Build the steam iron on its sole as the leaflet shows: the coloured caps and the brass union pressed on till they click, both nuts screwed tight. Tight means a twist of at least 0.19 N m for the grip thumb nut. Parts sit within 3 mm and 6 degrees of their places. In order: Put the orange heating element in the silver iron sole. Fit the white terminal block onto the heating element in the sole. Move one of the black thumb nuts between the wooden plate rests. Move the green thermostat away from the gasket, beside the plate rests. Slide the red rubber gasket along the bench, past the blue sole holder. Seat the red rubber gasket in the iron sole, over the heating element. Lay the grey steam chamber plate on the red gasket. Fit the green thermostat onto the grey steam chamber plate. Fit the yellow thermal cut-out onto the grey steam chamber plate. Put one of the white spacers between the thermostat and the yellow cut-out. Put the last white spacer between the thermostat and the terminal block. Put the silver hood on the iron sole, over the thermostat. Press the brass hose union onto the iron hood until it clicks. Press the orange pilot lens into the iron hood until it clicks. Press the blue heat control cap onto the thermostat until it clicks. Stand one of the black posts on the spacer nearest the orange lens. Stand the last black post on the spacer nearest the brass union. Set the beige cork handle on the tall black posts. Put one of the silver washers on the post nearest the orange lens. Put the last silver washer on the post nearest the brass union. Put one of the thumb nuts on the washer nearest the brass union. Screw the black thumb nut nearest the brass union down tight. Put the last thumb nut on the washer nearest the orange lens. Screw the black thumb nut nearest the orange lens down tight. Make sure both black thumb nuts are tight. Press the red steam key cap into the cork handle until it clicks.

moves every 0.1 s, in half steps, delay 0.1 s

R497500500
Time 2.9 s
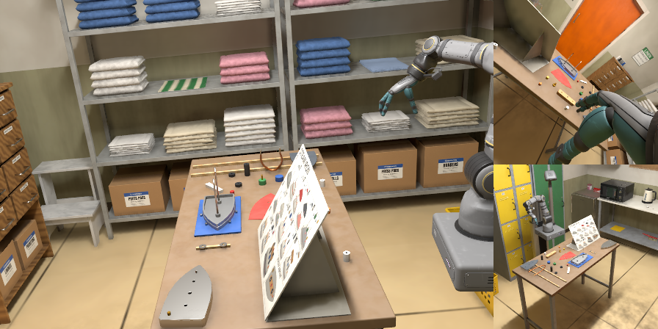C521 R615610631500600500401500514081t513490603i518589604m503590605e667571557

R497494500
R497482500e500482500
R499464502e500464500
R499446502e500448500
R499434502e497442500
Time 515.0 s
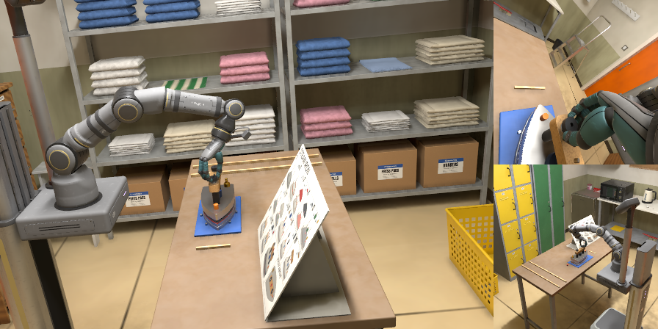C521 R465639602500600499418500443019t510522604i520554605m505554606e409578607

Rt500503499i500499499m500498499
Rt500499500i500501500m500501500
Rt500499500i500501500m500501500
Rt500498500i500501500m500501500
Rt500497500i500502500m500502500
Rt501495500i500506500m500507499
Rt502497500
R500500500i499503499m500504499
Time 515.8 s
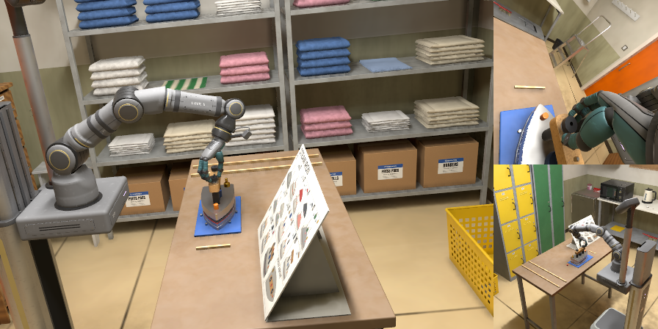C521 R465639603500600500418500443027t510519604i521559606m505558606e409579608

Rm500500499
R500500500500490500500t501500500m500499500
R500500500500452500500
R500498500500408500500
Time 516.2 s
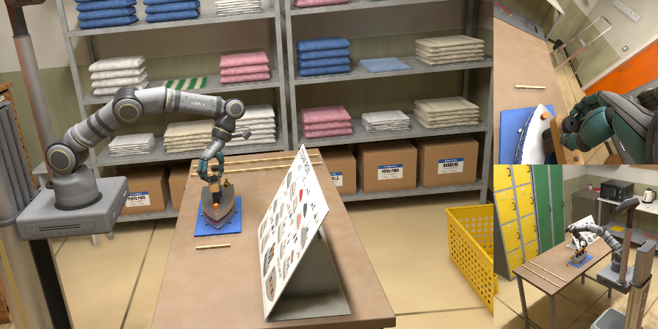C521 R465639603500600500418500442032t512517604i520561605m505562605e409579608

R498498499500376500500
R498498499500360500500i500500501
R498498499500356500500
R498498499500354500500e402422485
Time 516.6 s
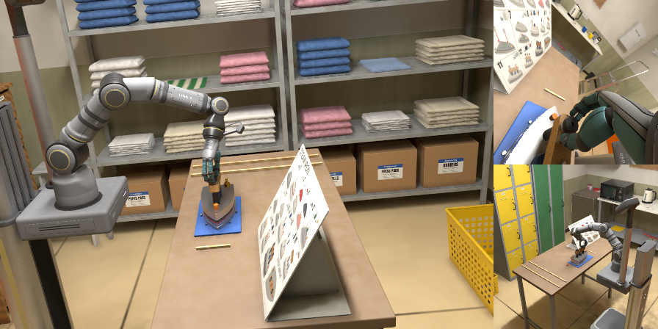C521 R465639603500600500472500404032t512517604i520562605m505561605e400568608

R497498500500354500500
R497498500500354500500
R499500502500354500500
R497500500500358500500
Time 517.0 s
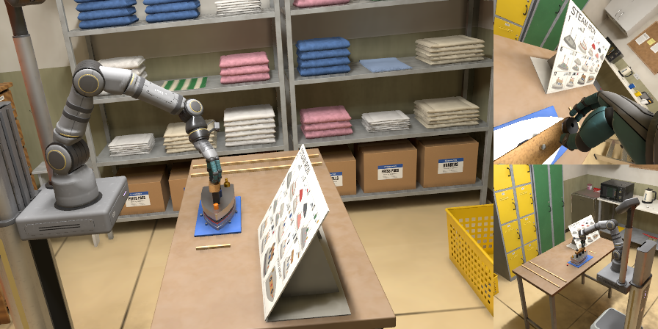C521 R465639603500600501550501413032t512517604i520562606m505561605e385556606

R497500500500368500500
R498498499501380498500
R501500498501390498500e473502445
R505500497501394496500
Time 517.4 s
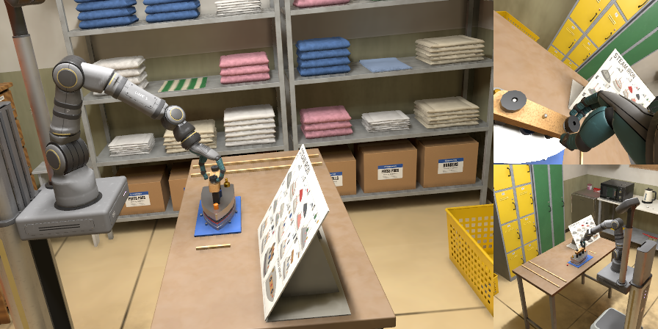C521 R464640603498600500595502469032t512517604i520562606m505562605e373551605

R507498495503394497500
R508492497504386495500
R507486495505374497500
R507484495505364497500
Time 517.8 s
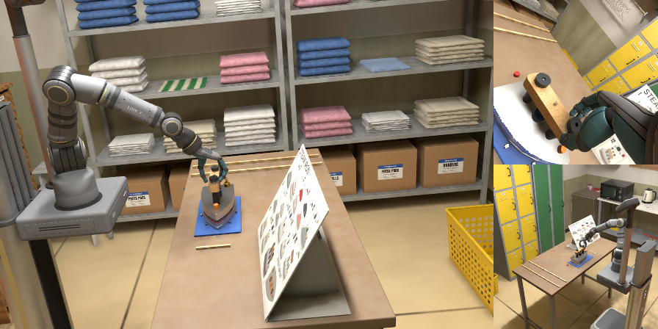C521 R464641603498600498598503520032t512517604i520562606m505562605e372556587

R505488494505358497500
R502494494506356500500
R501500496504354501500
R500502497504354501500
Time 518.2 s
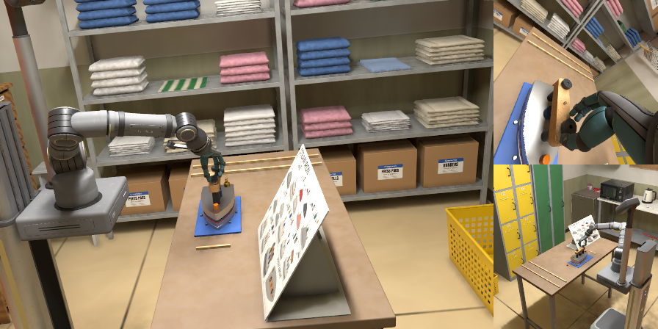C521 R465639603501600498548502587032t512517604i520562606m505561605e377578562

R498504499503354503500
R498502499502354504500e625572572
R499502502502354504500
R499502502500376506500
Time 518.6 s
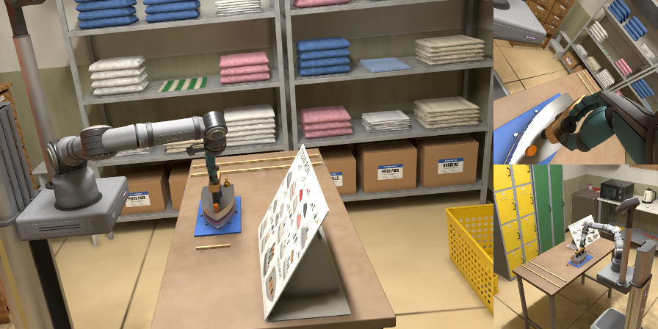C521 R465639603502600499480502598032t512517604i520562606m505561605e395593566

R496502502500410506500
R496502502500446506500
hold
hold
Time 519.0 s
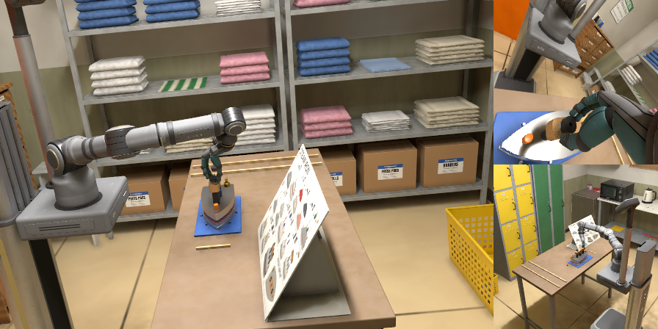C521 R465639603501600500429500570032t512517604i520562606m505561605e408598578

R498500499i500498500m500499500
Rt500505500i500494500m500495500
Ri500494500m500495500
Ri500493500m500495500
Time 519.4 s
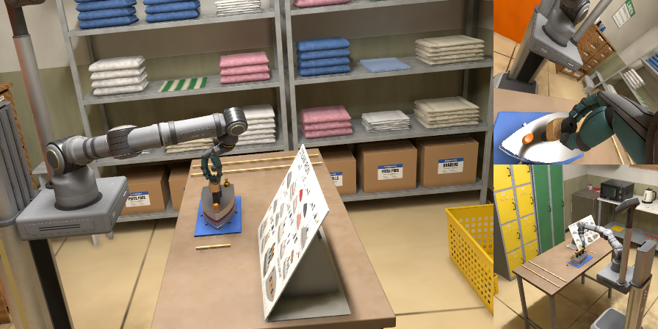C521 R465639603500600500427500568026t512519604i520558606m505559606e409598580

Rt500499500i500493500m500494500
Ri500498499m500495500
Ri500499499m500494500
Rt500502500i500496499m500499499
Rt501507499i500493499m500497498
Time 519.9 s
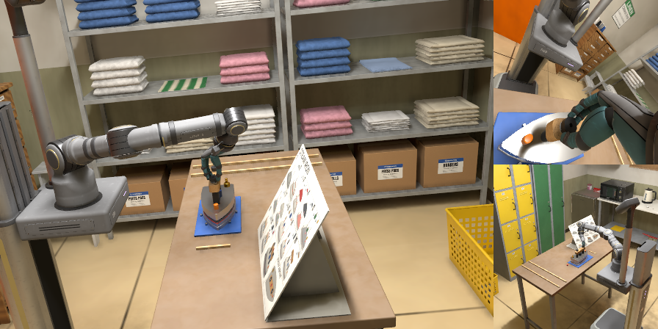C521 R464639603500600500427500569021t512520604i520554606m505553606e409598580

Rt501512498i499491498m500495497
Rt501514496i498490497m500493497
R501500498498528499500t501513497
R501500498498572499500
R501498498498612499500t501511497m499495498
R500498497501636498500t502512497m499494498e393464398
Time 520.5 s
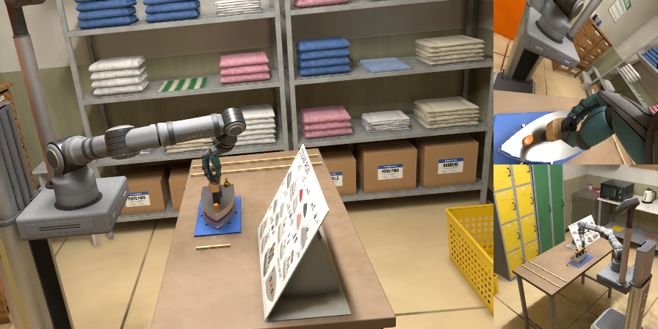C521 R465640603500600499436501577018t512522604i520553606m506552605e406597577

R500498497503646500500
R500498497503650500500
R498498499503652500500
R498498499503652500500e385394499
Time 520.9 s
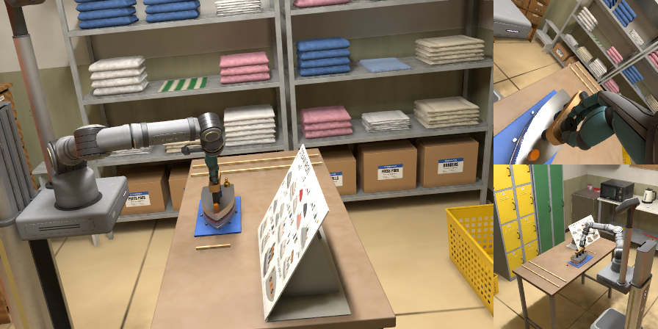C521 R465640603500600498507502600018t512522604i520553606m505552605e390590562

R497498500504650498500
R497500500504650498500
R496502502501642498500
R496504502501630498500
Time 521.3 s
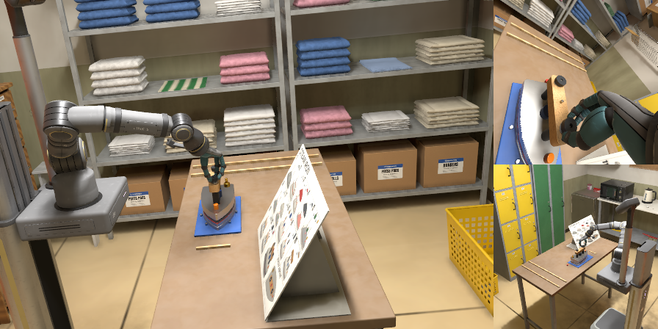C521 R465640603499600499578501563018t511521604i520553606m505552605e374571566

R496502502501620498500
R497498500500612497500t506513497
R497496500500606497500
R496494502500606497500
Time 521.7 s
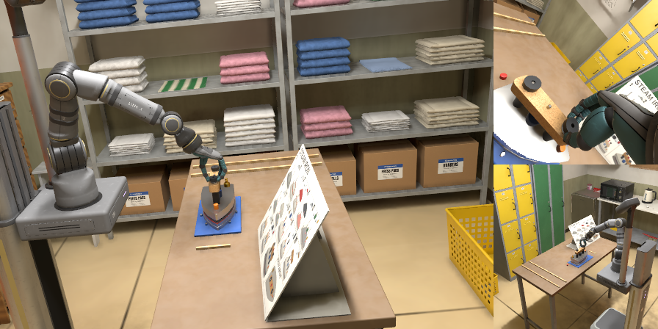C521 R465640603498600500600502507018t509522604i520552606m505552605e372553595

R497496500500616497500e526502543
R499496502497630497500
R500498503497642497500t506511497i498488496
R500498503494648498500
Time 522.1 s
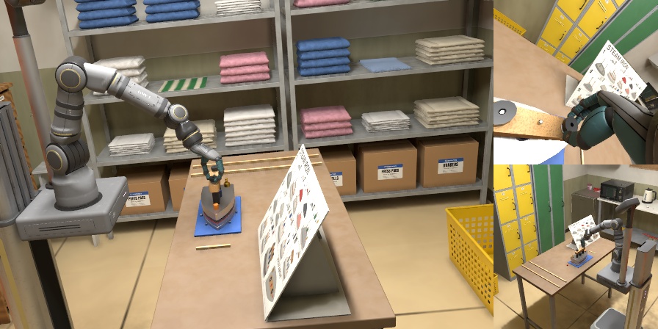C521 R465640602498600502581502441018t511523604i520554606m505553606e375552606

R500498503496650499500
R500498506497650500500
R500498506497650500500
R500498506497650500500e600586509
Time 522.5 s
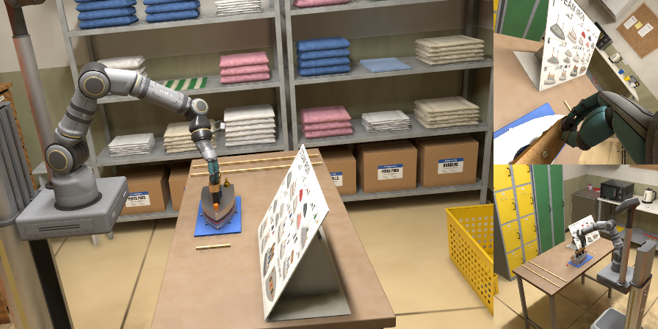C521 R465640602500600501513501401019t512521604i520553606m505552605e390560608

R500498506499650502500
R500498506499644502500
R502498504499608502500
hold
